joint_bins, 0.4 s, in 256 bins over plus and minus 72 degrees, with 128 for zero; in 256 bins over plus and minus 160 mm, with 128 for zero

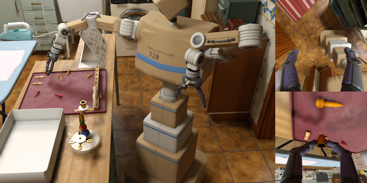R joints 111 103 -120 65 -48 4 -5, 259 -792 878, 43 -25 -87, 50 86 1, 23, tips 0 -19 146, 0 21 146. L joints 139 36 -112 140 -65 30 -77, 258 225 1042, 0 0 -100, 0 -100 0, 126, tips 0 75 146, 0 -74 147. Torso joints 501. Base. Camera 1324 630 1894, -68 -45 -58, -54 84 -1

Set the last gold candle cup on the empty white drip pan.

128 128 128 128 128 128 128 17 128 128 128 128 128 128 128 128 128 128 128 128 128 255 128 128 128 128 128 128 128 171 156 128
